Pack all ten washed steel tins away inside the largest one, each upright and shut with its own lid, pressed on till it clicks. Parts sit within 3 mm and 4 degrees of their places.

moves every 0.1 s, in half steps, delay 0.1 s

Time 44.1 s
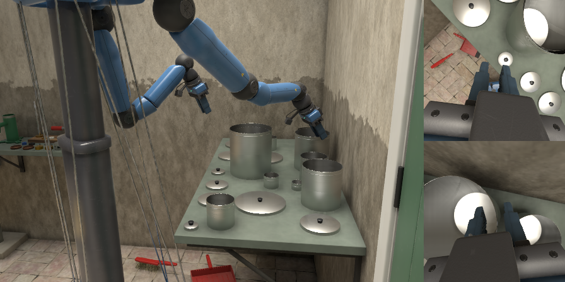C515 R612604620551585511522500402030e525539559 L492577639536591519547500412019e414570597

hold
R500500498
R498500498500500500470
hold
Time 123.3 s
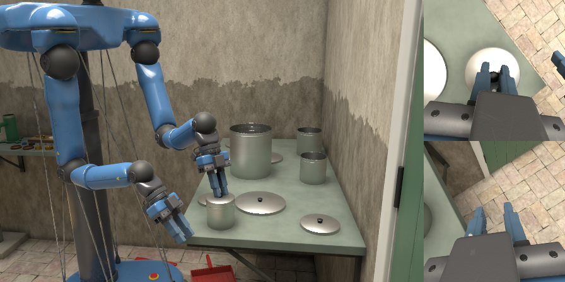C515 R477636482557574464447500415030e377605545 L503618513521591465414500449016e453592598

L498516500
L498524502
L498530502
L498530500
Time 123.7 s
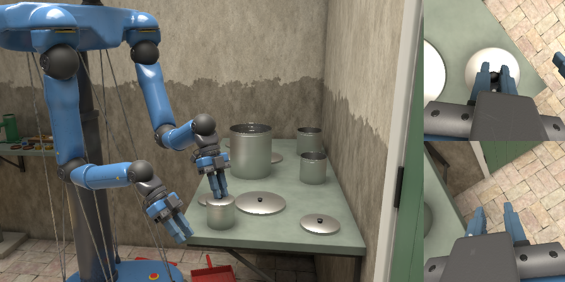C515 R477636482557574464447500415030e377604545 L503619513521591464414500449016e453592599

hold
L498530500503500503500
hold
L498526500
L498510500
L500488502
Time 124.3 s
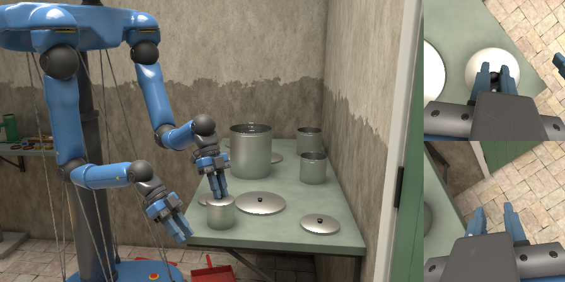C515 R477636482557574464447500415030e377605545 L503620513522590463414500449016e453593599

L508460508502498502500
L523432520500494500500
L542432540500488500500
L561442556500484500500
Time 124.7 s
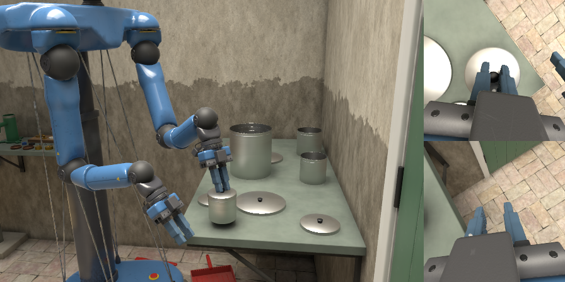C515 R477637481556574464447500415030e377605545 L505615514521591465415500448016e455591598

L573456564500482500500
L578468567500482498500
L579474569500482498500
L577474569500480500500
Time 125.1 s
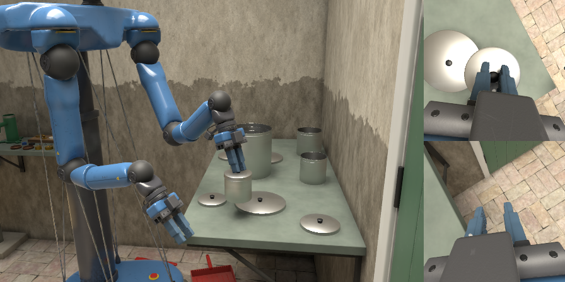C515 R477636482557574464447500415030e377605545 L521603529526591469423500437016e462590600

L577476569500480500500
L577476569500480500500
L577476571500480500500
L579476569500480498500
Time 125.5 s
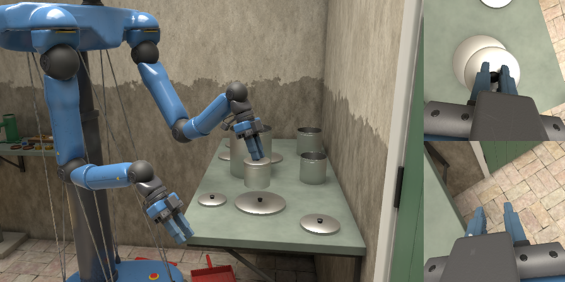C515 R477636482557574464447500415030e377605545 L538598544530591473433499426016e470588604

L579476569500480498500
L577476569502480500500
L577476571502480500500
L577474569500482500500
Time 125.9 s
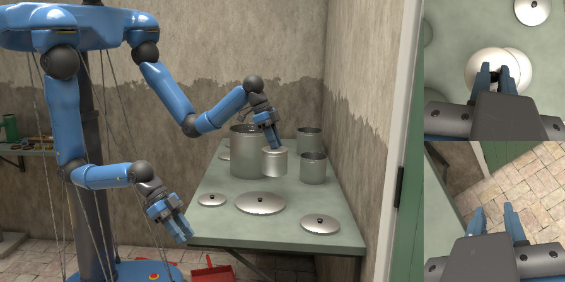C515 R477637482557574464447500415030e377605545 L556593559534591478445500416016e479583607

L577474569500482498500
L577476569500480498500
L575476572500480500500
L575474570500480500500
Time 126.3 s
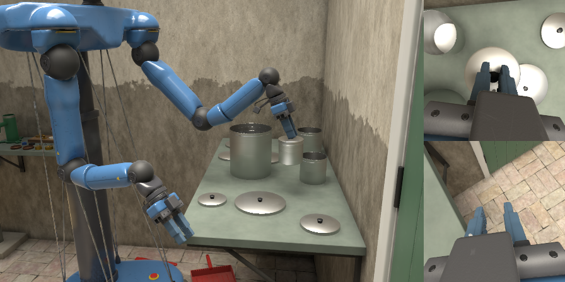C515 R477637482557574464447500415030e377605545 L571589572537591482456500410016e489577612

L577476569500480498500
L577482569500480498500
L572492566500482500500
L562502558500484500500
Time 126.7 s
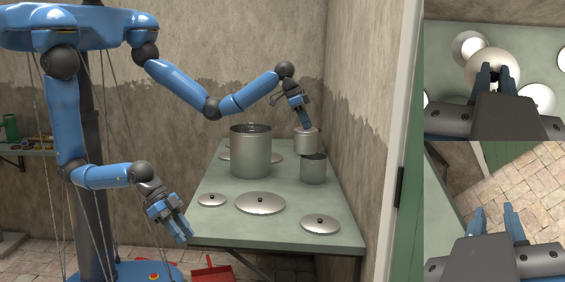C515 R477637482557574464447500415030e377605545 L588584588539591488470500405016e500568617

L541514538500488498500
L521520520
L508514507502498500500
hold
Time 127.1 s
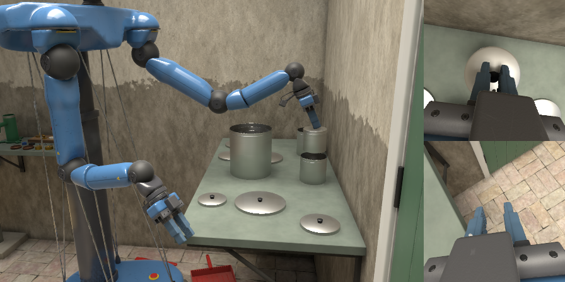C515 R477637482557574464447500415030e377605545 L600587599540591491480499402016e505563621

hold
hold
hold
hold
L498496500
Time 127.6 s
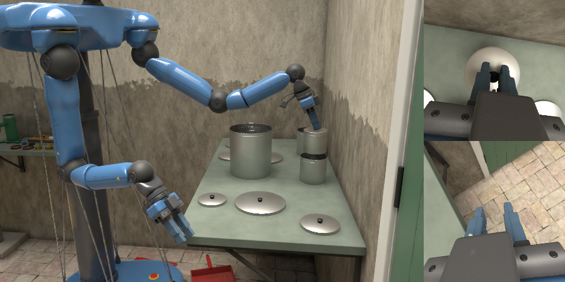C515 R477637482557574464447500415030e377605545 L601588599540592492481500402016e505562621

L496496501
hold
hold
hold
L498514502
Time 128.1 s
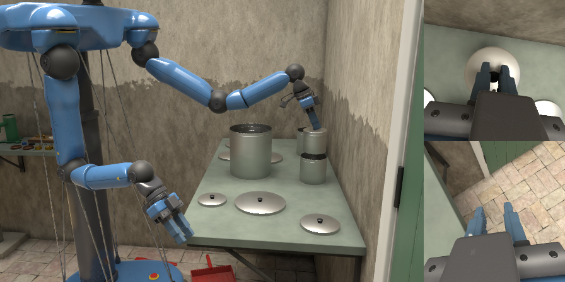C515 R477637482557574464447500415030e377605545 L601588599540592492481500402016e504563621

L499532504498500500500
L497546505
L498554502
L498566498
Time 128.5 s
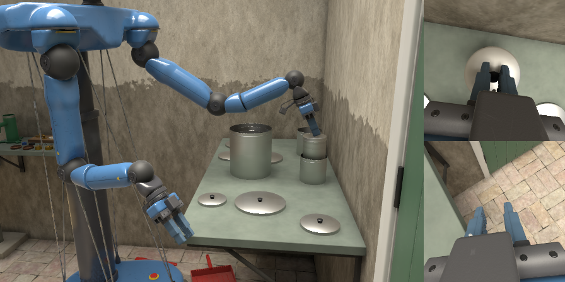C515 R477637482557574464447500415030e377605545 L601595600539592492481499402016e503565622

L498570498
L498562500
L498550500
L498538500
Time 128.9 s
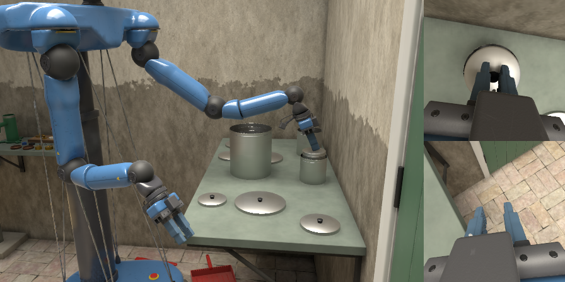C515 R477637482557574464447500415030e377605545 L601610600539592492481499402016e500569622

L498530500
L498520500
L498514500
L498506500
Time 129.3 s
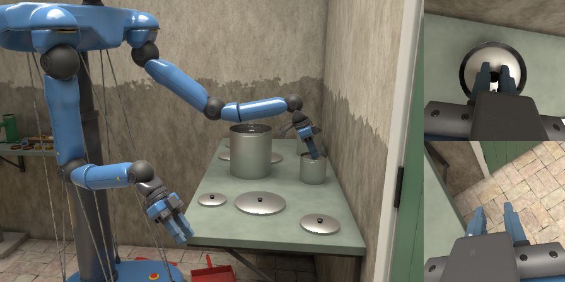C515 R477637482557574464447500415030e377605545 L600618600539592492481499402016e499570622

hold
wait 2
L500500500500500500511
hold
hold
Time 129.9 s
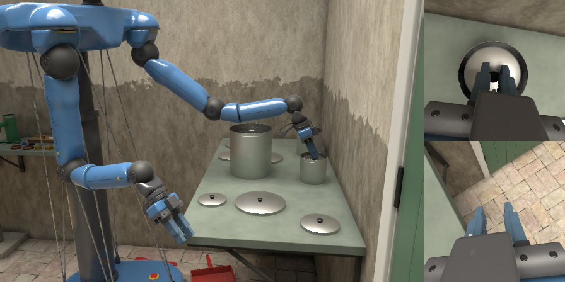C515 R477637482557574464447500415030e377605545 L600619600539592492481499402016e499570622

hold
hold
hold
L500486500
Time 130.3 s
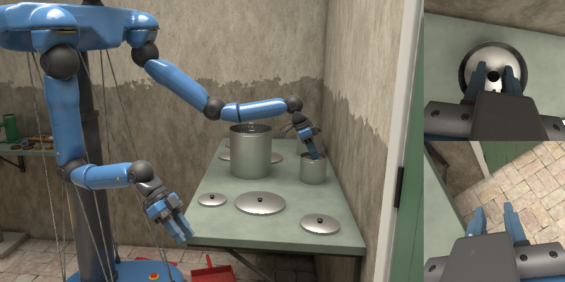C515 R477637482557574464447500415030e377605545 L600619600539592492481500402027e499570622

L498464498
L487448495500502500503
L466444485500506500500
L441456474500510500500
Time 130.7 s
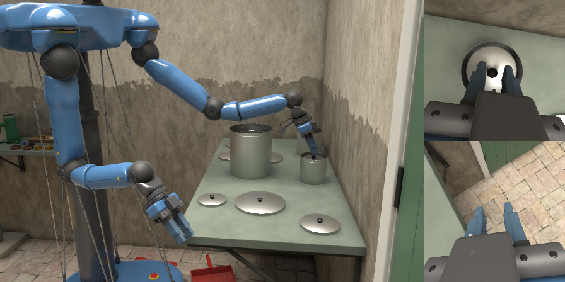C515 R477637482557574464447500415030e377605545 L600613600540591492481499402027e499571622

L417476465500514500500
L403494458500518502500
L398504457500518502500
L398510455500518500500
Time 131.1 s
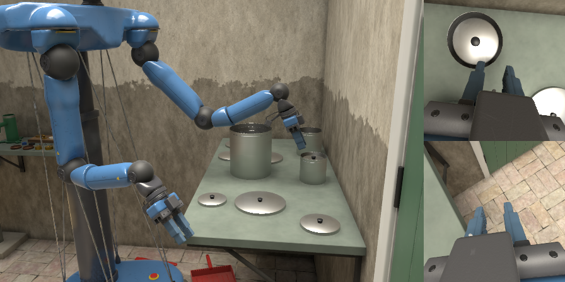C515 R477637482557574464447500415030e377605545 L585605593539591488472500404030e489581621

L398512455500518500500
L398512457500518502500
L398512457500518502500
L398512457500518502500
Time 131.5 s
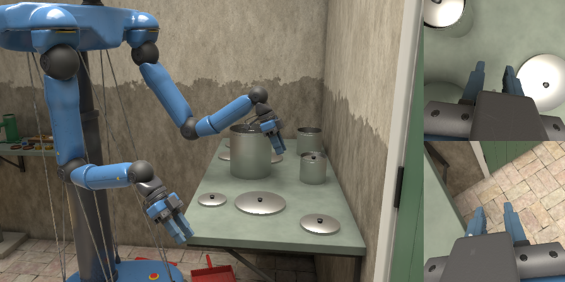C515 R477637482557574464447500415030e377605545 L560607583537591483458500409030e474591620

L398512455500518502500
L398512455500518500500
L398512457500518500500
L398512457500518500500
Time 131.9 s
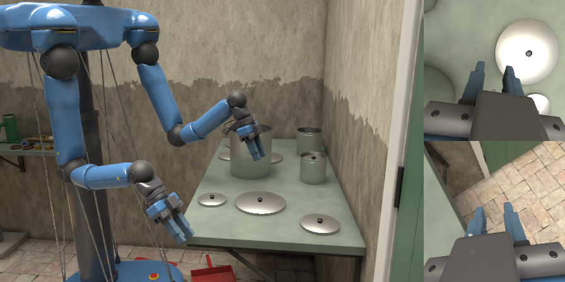C515 R477637482557574464447500415030e377605545 L541609574535591479448500415030e459598621

L398512455500518502500
L398514457498518502500
L398520457498518502500
L405532459500518500500
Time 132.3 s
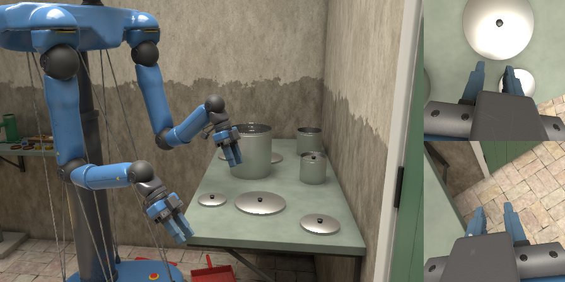C515 R477636482557574464447500415030e377605545 L519612565532591475437501423030e447602623

L417548465500516500500
L439556474500510502500
L468554486498506502500
L489538496
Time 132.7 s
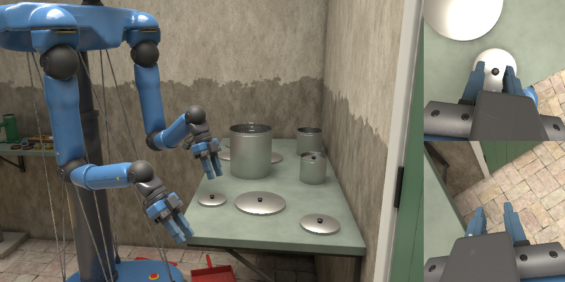C515 R477636482557574464447500415030e377605545 L498621556528591471428501431030e437604629

L496516499
L498504500500500500500
hold
hold
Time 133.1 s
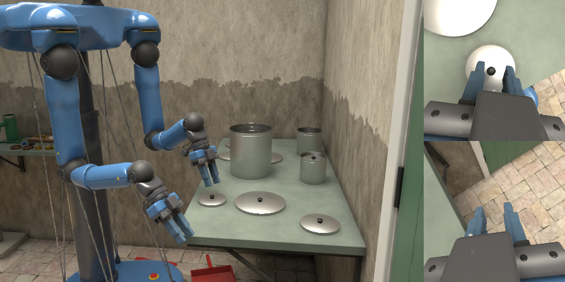C515 R477636482557574464447500415030e377605545 L496627556528591470427500432030e435604631

L502514500
L502532500
L502542502
L502544502
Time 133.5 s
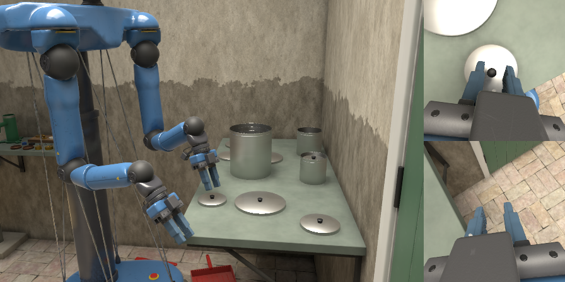C515 R477637482557574464447500415030e377605545 L497631556528591470427500432030e435604632

L500538500
L498528500
L498514500
hold
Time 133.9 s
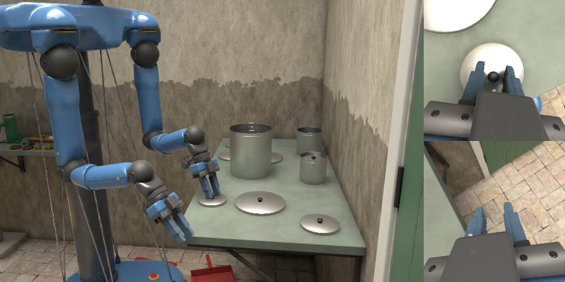C515 R477636482557574464447500415030e377605545 L497639556527591470427500432030e433605634

hold
L500500500500500500470
hold
hold
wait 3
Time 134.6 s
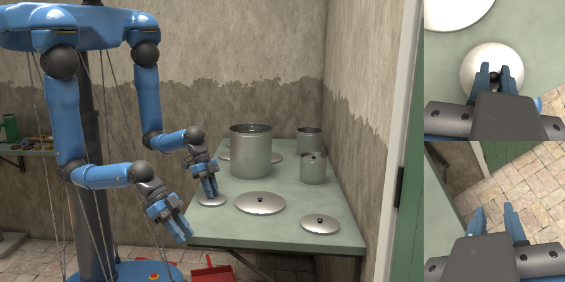C515 R477636482557574464447500415030e377605545 L497639556528591470427500432017e433605635

hold
hold
L502476502
L506454507500498500500
L517450523500494500500
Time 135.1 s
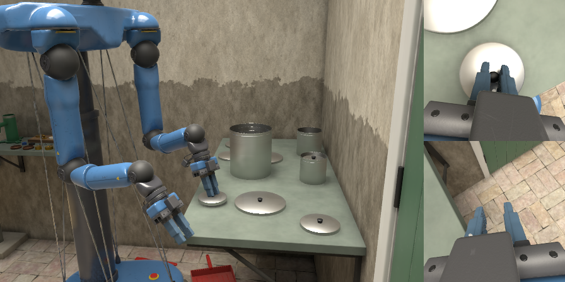C515 R477637482557574464447500415030e377605545 L497636556528591470427500432016e433605634

L531458540500490500500
L546466560500486500500
L555474572502482500500
L546482562502484500500
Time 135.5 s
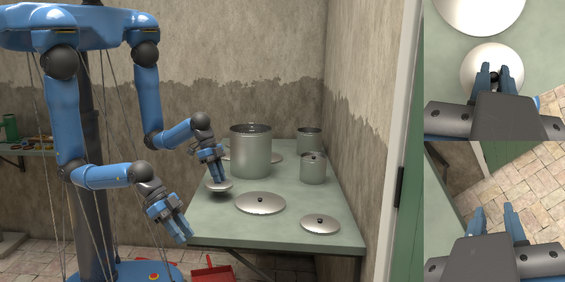C515 R477636482557574464447500415030e377605545 L505627567530591472433499426016e434604634

L534488542500490500500
L517494523500494500500
hold
hold
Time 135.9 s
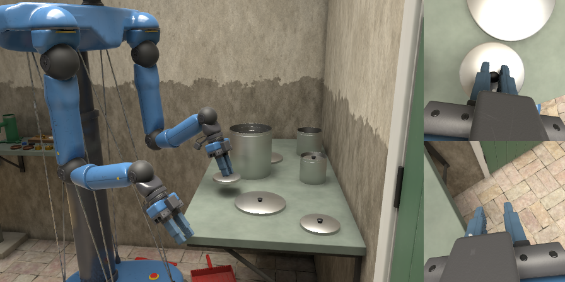C515 R477637482557574464447500415030e377605545 L511625575531591475438499421016e435604634

hold
L500498500
R500492500e500494500 L500492500e500494500
R500480500e500480500 L500480500e500480500
R500466500e500466500 L500466500e500466500
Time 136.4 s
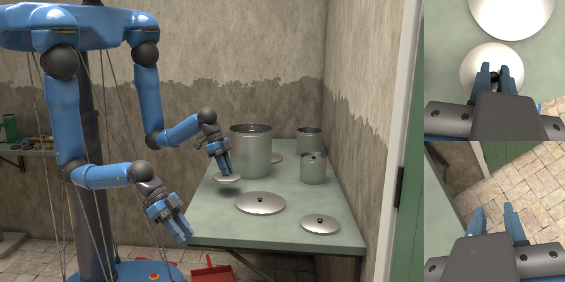C515 R477636482557574464447500415030e377604545 L511624574532591475438500421016e435604634

R498454500e500460500 L500454500e502460500
R498446500e502460500 L500446500e503458497
R500452500e502460500 L500452500e502458498
R500460500e500460500 L500458500e500460500
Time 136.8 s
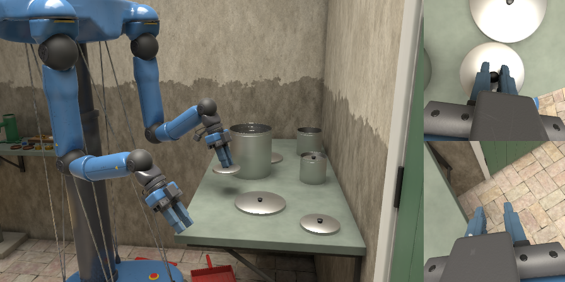C515 R477626482557574464447500415030e377596545 L511614574532591475438500421016e436596634

R500462500e500460500 L500462500e498460500
R500458500e500460500 L500458500e500460500
R500458500e500460500 L500458500e500460500
R500460500e500460500 L500460500e500460500
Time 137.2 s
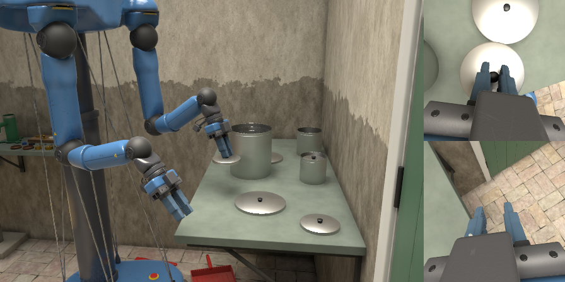C515 R477617481557574464447500415030e377587545 L511605574532591475438499421016e436587633

R500462500e500460500 L500460500e498460500
R500460500e500460500 L500460500e498460500
R500460500e498460500 L500460500e498460500
R498466500e498460500 L498466500e497460503
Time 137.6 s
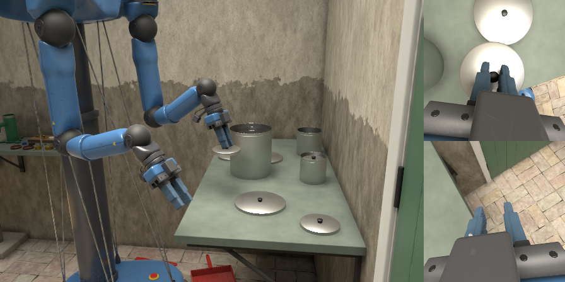C515 R477608481557574464447500415030e377578545 L511596574532591475438500421016e436578633

R498476500e498462502 L498476500e495464503
R500488500 L500488500
hold
hold
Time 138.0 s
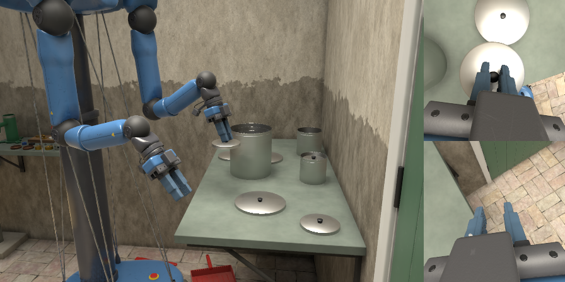C515 R477603481557574464447500415030e377571545 L511591574532591475438500421016e436571634

hold
hold
hold
B503500500
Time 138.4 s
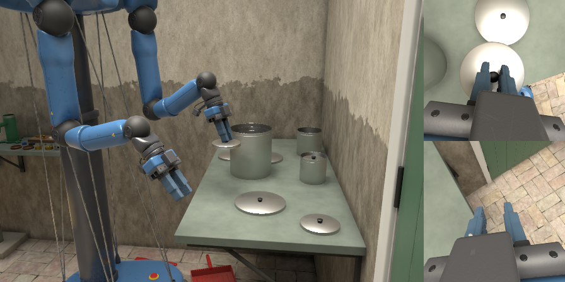C515 R477603481557574464447500415030e377571545 L511591574532591475438499421016e436571634

B507499500
B513499500
B519498500
L503502497 B524498499
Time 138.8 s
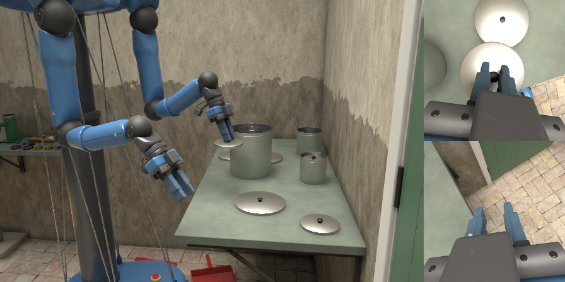C515 R479602480557574464447500415030e379571543 L513591573532591475438500421016e438571632

B528497499
B532497499
B535497499
R500500500 B536497499
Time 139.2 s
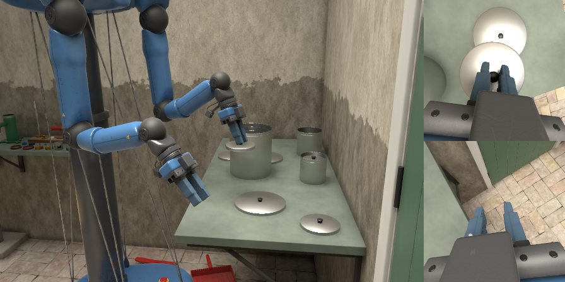C515 R489603473557574464446500416030e390571536 L524591566532591475438499421016e448571626

B537496500
B538496500
B537497499
B535497499
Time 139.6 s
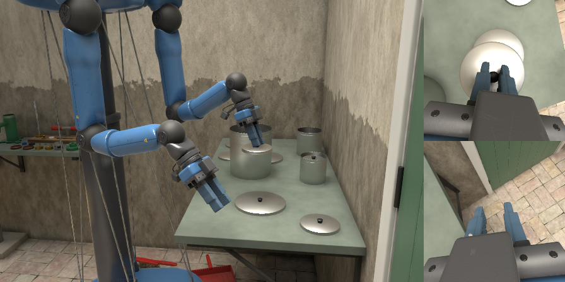C515 R505603463556574464446500416030e403571528 L539591555531591475438499421016e462571616

B533497499
B530497499
B525498499
B520498500
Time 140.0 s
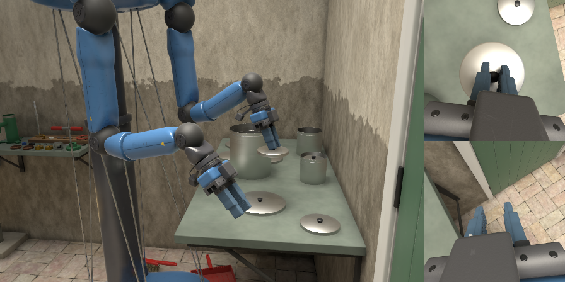C515 R515603455556574464446500416030e415571520 L550591548531592475438499422016e475571608

B516498500
B510499500
hold
hold
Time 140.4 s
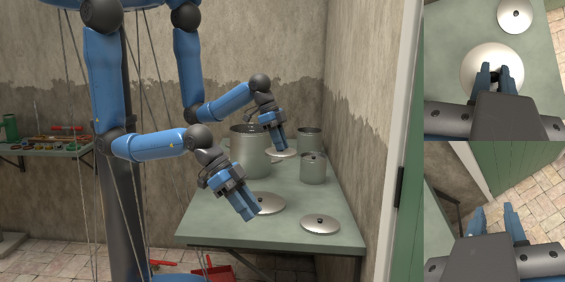C515 R522603451556574464446500416030e421571516 L556591544531592475438500422016e481571604

L497496503500500498500
hold
hold
hold
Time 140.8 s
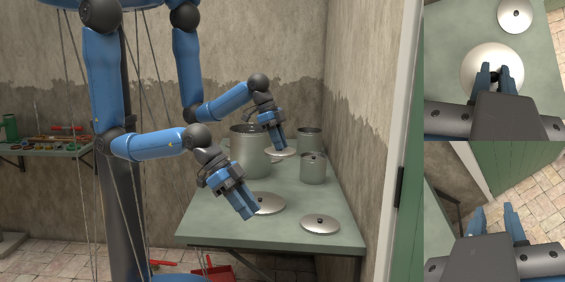C515 R521603452556574464446500416030e421571516 L556591544532591474438500422016e481571605

hold
hold
hold
L512502518500496500500
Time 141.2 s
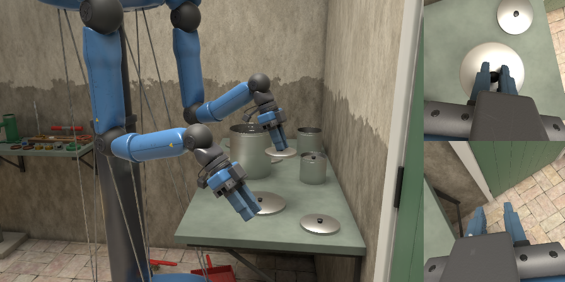C515 R521603452556574464446500416030e421571516 L556591544532591475438500422016e481571604

L528504535500492500500
L543508554500486500500
L556512570500482500500
L562512579500480500500
